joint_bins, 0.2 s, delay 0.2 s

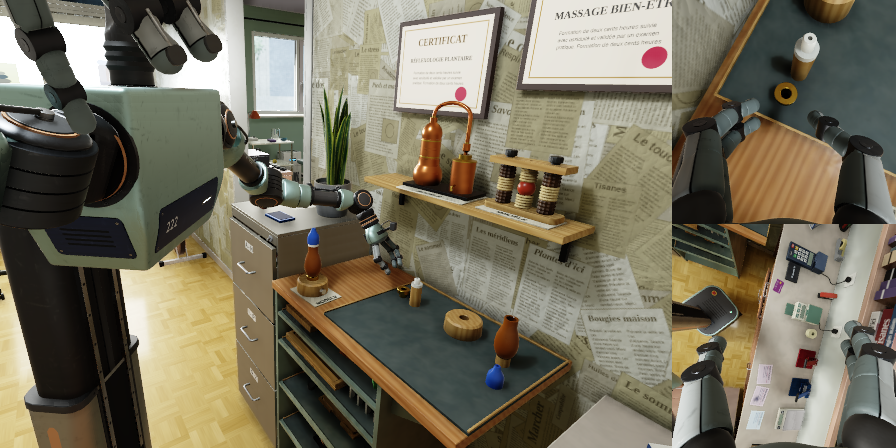R joints 66 108 126 -47 109 -108, 249 -365 1497, 42 10 -90, 78 -54 30, 126, tips 0 -75 146, 12 74 147, -12 74 147. L joints 10 52 60 83 -62 26, 524 568 961, 50 -28 -82, -50 -87 -1, 53, tips 0 35 146, 12 -35 147, -12 -35 147. Torso joints 861. Base. Camera 396 -608 1497, -5 95 -32, 100 6 4

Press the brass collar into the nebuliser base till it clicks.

128 128 128 128 128 128 255 128 128 128 128 128 128 128 128 128 135 122 122 120 125 128 108 128 128 128 128 128 128 128 128 128 128 128 128 128
